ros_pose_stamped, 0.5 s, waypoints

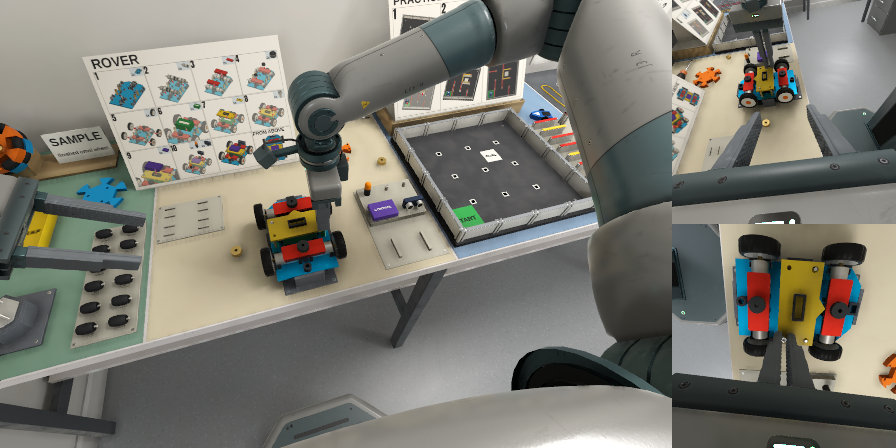R 501 -99 84, 0 0 -100, 100 -9 0, 8. L 463 200 196, 0 -82 -57, -100 0 0, 70. Base. Camera 126 -19 588, 57 -17 -80, -27 -96 0
right_pose: {position: {x: 0.5013, y: -0.0994, z: 0.0844}, orientation: {x: 0.737, y: 0.675, z: 0.001, w: 0.001}}
right_gripper: {position: 0.0076}
left_pose: {position: {x: 0.4625, y: 0.2003, z: 0.1957}, orientation: {x: 0.626, y: -0.628, z: 0.326, w: 0.328}}
left_gripper: {position: 0.0699}
base: {forward: 0.0000, left: 0.0000, turn_left: 0.000}

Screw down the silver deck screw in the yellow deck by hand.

right_pose: {position: {x: 0.5004, y: -0.0990, z: 0.0848}, orientation: {x: 0.994, y: 0.106, z: 0.002, w: -0.001}}
right_gripper: {position: 0.0063}
left_pose: {position: {x: 0.4626, y: 0.1998, z: 0.1957}, orientation: {x: 0.625, y: -0.628, z: 0.327, w: 0.328}}
base: {forward: -0.0001, left: 0.0001, turn_left: 0.000}
